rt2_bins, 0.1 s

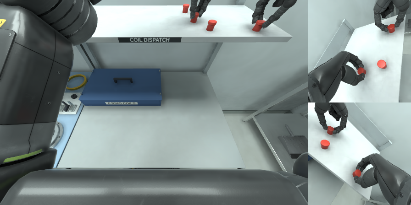R 472 -340 448, 0 0 -100, 99 14 0, 19, tips 15 30 124, 23 64 125, 6 64 125, -10 41 57, -22 41 51. L 541 -149 448, 0 0 -100, -71 71 0, 17, tips 15 -30 124, 24 -61 125, 6 -63 125, -10 -43 56, -22 -42 51. Base. Head 0 54. Camera 83 -3 575, 55 0 -83, 0 -100 0

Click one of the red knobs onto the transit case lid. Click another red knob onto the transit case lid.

0 127 128 132 128 128 128 243 128 128 128 128 128 128 128 128 128 128 128 128 128 128 128 127 128 133 128 128 128 250 128 128 128 128 128 128 128 128 128 128 128 128 128 128 128 128 128 128 128 128
